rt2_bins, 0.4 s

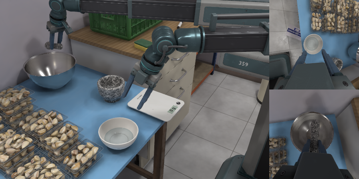R 321 -1015 230, -5 -39 -92, -97 23 -5, 26. L 476 -466 231, 13 -37 -92, 2 -93 37, 54. Camera 1052 -56 746, -68 -47 -56, -57 82 -1

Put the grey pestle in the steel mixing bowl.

0 133 109 130 123 138 140 254 128 128 128 128 128 128 83
